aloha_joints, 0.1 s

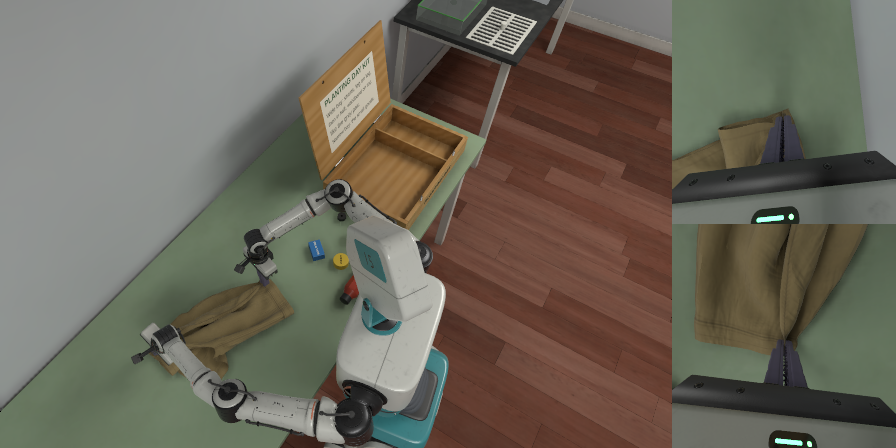R joints 94 28 -112 78 -82 71 -16, 537 -172 27, 0 0 -100, 90 -44 0, 3. L joints 83 14 -101 37 -94 51 100, 748 193 29, 46 -4 -89, 84 -29 45, 3. Torso joints 344. Base. Camera -30 551 1621, 22 -54 -81, -92 -38 0
[1.445, 0.249, -1.769, 0.649, -1.648, 0.882, 1.753, 0.02, 1.639, 0.489, -1.955, 1.364, -1.436, 1.239, -0.278, 0.03, 0.344, 0.000, 0.000, 0.000]

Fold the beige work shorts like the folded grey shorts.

[1.443, 0.234, -1.767, 0.621, -1.642, 0.894, 1.735, 0.22, 1.639, 0.488, -1.955, 1.361, -1.435, 1.239, -0.278, 0.02, 0.344, 0.000, 0.000, 0.000]
